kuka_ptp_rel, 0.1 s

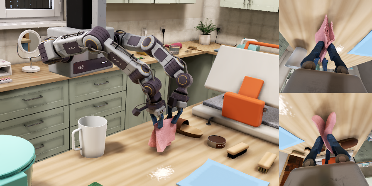R joints 114 -1 25 70 8 -39 -72, 499 -56 131, 6 29 -96, -98 22 1, 9. L joints 100 -9 35 38 32 -59 -115, 515 30 128, -7 -29 -95, 98 -21 -1, 9. Torso joints 685. Base. Camera 1154 -1129 671, -55 78 -31, 80 59 6

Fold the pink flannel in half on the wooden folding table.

R: PTP_REL {A1 -0.06, A2 -0.02, A3 -0.06, A4 -0.14, A5 -0.06, A6 -0.07, A7 0.00}
R: GRIP(4.8)
L: PTP_REL {A1 -0.25, A2 -0.16, A3 -0.25, A4 -0.59, A5 -0.12, A6 -0.34, A7 0.05}
L: GRIP(4.1)
